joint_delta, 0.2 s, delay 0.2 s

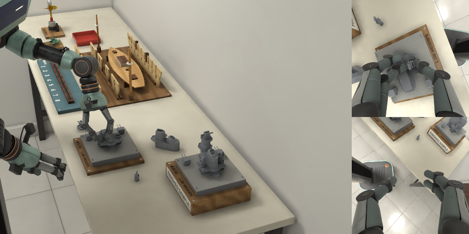R joints -37 41 130 60 -59 18, 299 -202 219, 25 55 -79, 97 -11 23, 57, tips 0 -38 145, 12 37 147, -12 37 147. L joints -35 6 114 25 -63 6, 282 187 86, 27 -32 -91, -95 -21 -21, 17, tips 0 16 147, 12 -25 146, -12 -11 147. Torso joints 917. Base. Camera 880 -1172 1041, -21 83 -52, 97 25 1

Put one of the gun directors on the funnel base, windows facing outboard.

R501497500498497500501t500500500i500500500m500500500 L459405518350573492484t500494498i500500500m500506498 B500500500
